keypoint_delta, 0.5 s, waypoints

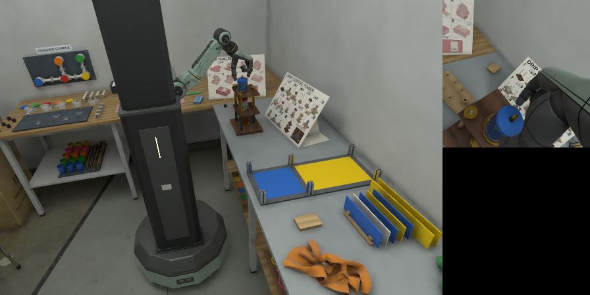R 75 561 1577, -1 100 0, 86 1 51, 43, tips 19 13 149, 19 99 150, 8 52 90, -13 49 79. Base. Camera 885, -4 54 84, 100 7 0

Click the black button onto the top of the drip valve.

R487486538518500509483500490t501519498i502481498m500500499r500500499 B500500500
